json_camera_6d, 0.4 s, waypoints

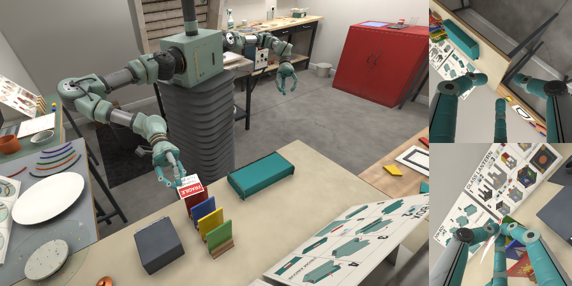R -110 121 616, 46 74 -49, -23 63 74, 0, tips 0 -10 146, 6 2 146, -6 2 146. L 385 -284 1109, -2 99 -16, 11 16 98, 47, tips 0 32 146, 28 -16 146, -27 -16 146. Base. Camera 1549, -7 -78 -63
{"right": {"position": [-0.110, 0.121, 0.616], "rotation": [-0.858, 0.227, -0.461, -0.232, 0.629, 0.742], "gripper": 0.000, "thumb": [0.000, -0.010, 0.146], "index": [0.006, 0.002, 0.146], "middle": [-0.006, 0.002, 0.146]}, "left": {"position": [0.385, -0.284, 1.109], "rotation": [-0.994, -0.001, 0.112, 0.110, 0.157, 0.981], "gripper": 0.047, "thumb": [0.000, 0.032, 0.146], "index": [0.028, -0.016, 0.146], "middle": [-0.027, -0.016, 0.146]}, "base": [0.000, 0.000, 0.000]}

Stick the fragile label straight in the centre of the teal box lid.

{"right": {"position": [0.004, 0.076, 0.651], "rotation": [-0.864, 0.272, -0.423, -0.235, 0.525, 0.818], "gripper": 0.000, "thumb": [0.000, -0.003, 0.142], "index": [-0.004, -0.003, 0.140], "middle": [0.004, -0.002, 0.140]}, "left": {"position": [0.385, -0.284, 1.109], "rotation": [-0.994, -0.002, 0.112, 0.110, 0.158, 0.981], "gripper": 0.047, "thumb": [0.000, 0.032, 0.146], "index": [0.028, -0.016, 0.146], "middle": [-0.026, -0.016, 0.147]}, "base": [0.000, 0.000, 0.000]}
